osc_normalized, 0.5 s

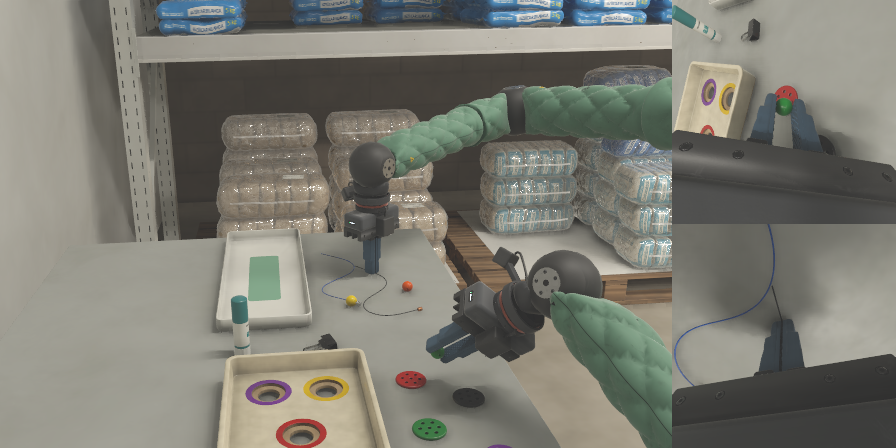R 644 -521 832, 0 0 -100, -87 -49 0, 1. L 676 -100 878, 51 -57 -64, -75 6 -65, 19. Camera 1042 716 1370, -24 -91 -33, -97 26 -2

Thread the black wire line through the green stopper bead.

[0.067, 0.040, 0.146, 0.000, 0.006, 0.113, 0.94, 0.002, -0.002, -0.002, 0.000, 0.000, 0.000, 1.00]
